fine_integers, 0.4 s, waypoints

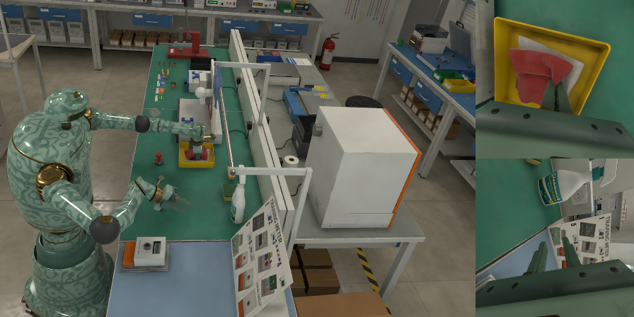R 578 -198 969, 87 0 -50, 50 -2 87, 30. L 652 343 840, 7 28 -96, 1 -96 -28, 4. Base. Camera 538 -1417 2107, 15 80 -58, 99 -12 9
57839,-19802,96935,15961,15715,9263,3011,65231,34280,83980,-28582,-19,-1023,375,0,0,0

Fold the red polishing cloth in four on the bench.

57822,-19810,96981,15962,15715,9265,3011,65088,33089,83980,-28580,-15,-1022,512,-6,-10,-3
